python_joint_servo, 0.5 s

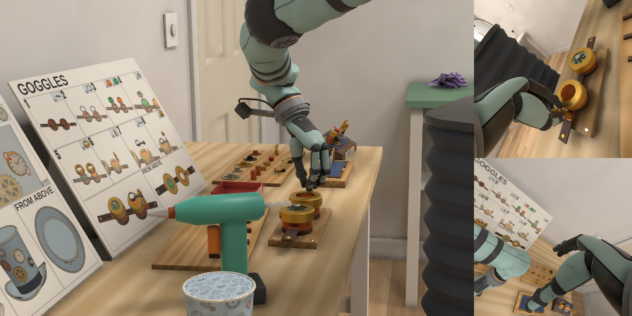R joints 123 43 -92 116 -124 89 -104, 405 0 407, 0 0 -100, 100 0 0, 81, tips 13 -10 103, 18 89 104, 3 90 105. L joints 68 18 -86 64 140 -115 -99, 375 65 62, 0 -1 -100, 97 -25 0, 4, tips 14 -31 104, 20 -48 105, 5 -46 105. Torso joints 363. Camera -214 1082 374, 57 -79 -22, -81 -58 -3
right.servo_j([2.149, 0.753, -1.610, 2.032, -2.168, 1.552, -1.823])
right.gripper.move(0.081)
right.move_thumb(0.013, -0.010, 0.103)
right.move_index(0.018, 0.089, 0.104)
right.move_middle(0.003, 0.090, 0.105)
left.servo_j([1.189, 0.320, -1.497, 1.121, 2.443, -2.009, -1.725])
left.gripper.move(0.004)
left.move_thumb(0.014, -0.031, 0.104)
left.move_index(0.020, -0.048, 0.105)
left.move_middle(0.005, -0.046, 0.105)
torso.move(0.363)

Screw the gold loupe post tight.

right.servo_j([2.147, 0.753, -1.611, 2.031, -2.169, 1.550, -1.823])
left.servo_j([1.217, 0.251, -1.540, 1.152, 2.369, -2.187, -1.911])
left.gripper.move(0.006)
left.move_thumb(0.014, -0.029, 0.104)
left.move_index(0.020, -0.049, 0.105)
left.move_middle(0.005, -0.048, 0.105)
